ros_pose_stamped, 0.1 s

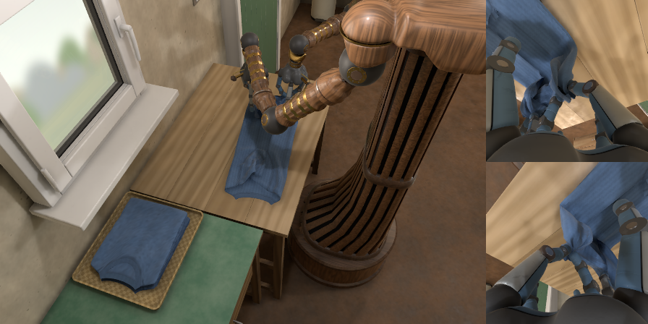R 377 -201 936, 11 1 -99, 99 9 11, 1, tips 0 -1 177, 116 0 177, 0 20 177, -115 0 177. L 535 -180 935, -8 -1 -100, 99 9 -8, 1, tips 0 8 179, 116 0 177, 0 -12 179, -116 0 177. Base. Camera 97 1173 2135, 24 -59 -77, -95 -31 -6
right_pose: {position: {x: 0.3775, y: -0.2007, z: 0.9365}, orientation: {x: 0.675, y: 0.736, z: 0.038, w: 0.037}}
right_gripper: {position: 0.0012}
right_thumb: {thumb_x: 0.0000, thumb_y: -0.0010, thumb_z: 0.1769}
right_index: {index_x: 0.1156, index_y: 0.0000, index_z: 0.1769}
right_middle: {middle_x: 0.0002, middle_y: 0.0197, middle_z: 0.1773}
right_ring: {ring_x: -0.1152, ring_y: 0.0000, ring_z: 0.1771}
left_pose: {position: {x: 0.5349, y: -0.1801, z: 0.9351}, orientation: {x: -0.675, y: -0.737, z: 0.033, w: 0.026}}
left_gripper: {position: 0.0007}
left_thumb: {thumb_x: 0.0000, thumb_y: 0.0083, thumb_z: 0.1789}
left_index: {index_x: 0.1159, index_y: 0.0001, index_z: 0.1769}
left_middle: {middle_x: 0.0000, middle_y: -0.0120, middle_z: 0.1787}
left_ring: {ring_x: -0.1160, ring_y: -0.0001, ring_z: 0.1772}
base: {forward: 0.0000, left: 0.0000, turn_left: 0.000}

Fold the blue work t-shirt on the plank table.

right_pose: {position: {x: 0.3775, y: -0.2014, z: 0.9357}, orientation: {x: 0.675, y: 0.736, z: 0.038, w: 0.036}}
right_gripper: {position: 0.0000}
right_thumb: {thumb_x: 0.0000, thumb_y: 0.0265, thumb_z: 0.1546}
right_index: {index_x: 0.1159, index_y: 0.0000, index_z: 0.1772}
right_middle: {middle_x: -0.0003, middle_y: -0.0213, middle_z: 0.1470}
right_ring: {ring_x: -0.1161, ring_y: 0.0000, ring_z: 0.1769}
left_pose: {position: {x: 0.5349, y: -0.1816, z: 0.9343}, orientation: {x: -0.675, y: -0.737, z: 0.032, w: 0.029}}
left_gripper: {position: 0.0000}
left_thumb: {thumb_x: 0.0000, thumb_y: -0.0236, thumb_z: 0.1544}
left_index: {index_x: 0.1155, index_y: 0.0001, index_z: 0.1770}
left_middle: {middle_x: 0.0000, middle_y: 0.0320, middle_z: 0.1421}
left_ring: {ring_x: -0.1156, ring_y: 0.0000, ring_z: 0.1774}
base: {forward: 0.0001, left: 0.0000, turn_left: 0.000}
